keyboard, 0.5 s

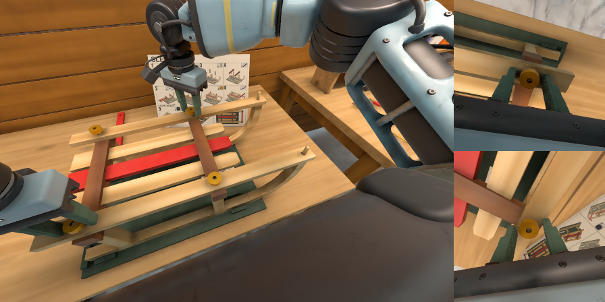R -110 288 388, 0 100 0, -88 0 47, 42. L -270 291 64, 0 100 0, -93 0 -36, 42. Base. Head -20 52. Camera 515, 0 79 62, 100 0 0

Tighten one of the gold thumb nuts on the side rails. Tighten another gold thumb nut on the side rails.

R> q57 L> r1 q57
